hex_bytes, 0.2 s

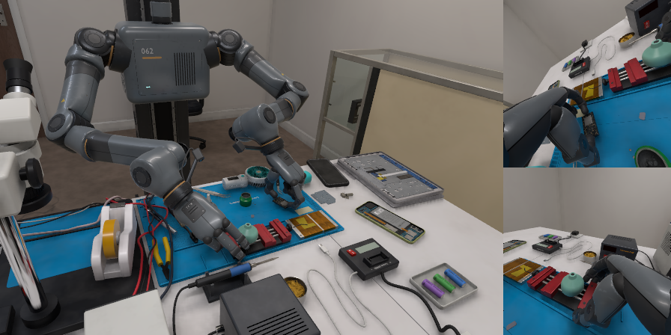R -14 463 517, 51 83 23, 53 -10 -84, 55, tips 17 11 123, 27 79 125, 6 86 125, -14 42 56. L 110 476 681, 0 100 -1, -79 1 61, 24, tips 17 -18 108, 26 -73 109, 6 -44 69, -13 -41 61. Camera 492, 3 48 87, 100 -6 0

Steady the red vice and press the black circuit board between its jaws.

8038078058008008009468008008008008008008008008008008008009087946D78008058D3E987F77EB7F37FF8147FE8008007ED7FE8017F4
